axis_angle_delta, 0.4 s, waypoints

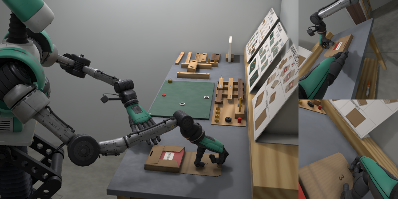R 674 -219 0, 2 -1 -100, 100 6 2, 28, tips 16 16 107, 16 75 107, 6 44 74, -10 40 66, -21 39 60. L 451 25 5, 4 -4 -100, -43 90 -5, 30, tips 56 -104 75, 27 -143 97, 5 -153 102, -18 -145 97, -40 -123 85. Base. Camera 290 -1422 724, 13 93 -35, 99 -15 -2

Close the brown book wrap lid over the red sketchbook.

right position: 1.7 0.1 0.2; rotation: 0.00 0.11 -0.99 6.0; gripper: 0.8; thumb: 0.1 1.4 0.0; index: 0.1 -1.2 0.0; middle: 0.0 0.0 0.0; ring: 0.0 0.0 0.0; little: 0.0 0.0 0.0
left position: -0.1 0.3 -0.8; rotation: 0.81 0.59 0.07 2.9; gripper: 1.5; thumb: 0.0 0.0 0.0; index: 0.0 -0.1 0.0; middle: -0.1 1.5 1.4; ring: 0.0 0.0 0.0; little: 0.0 0.0 0.0
base: 0.0 0.0 0.0
